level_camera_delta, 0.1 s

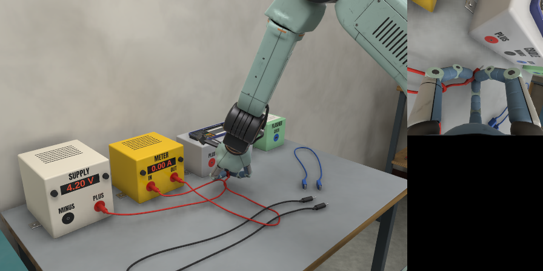R 66 475 948, -10 79 60, 80 -30 53, 7, tips 0 -14 133, 7 4 129, -11 8 133. Base. Camera 514, 0 36 93, 100 0 0

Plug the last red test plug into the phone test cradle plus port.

R496500512504486502493t500504498i499500500m506495495 B500500500
